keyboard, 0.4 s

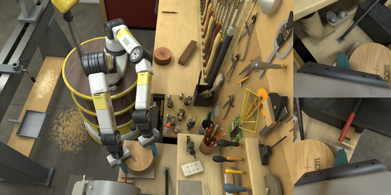R -112 1255 336, 21 92 -34, -85 0 -53, 0. L 50 1253 431, 28 86 -44, -84 0 -54, 0. Camera 1335, 0 84 54, 100 0 0

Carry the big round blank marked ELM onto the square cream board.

R> a1 f12 w1 L> f11
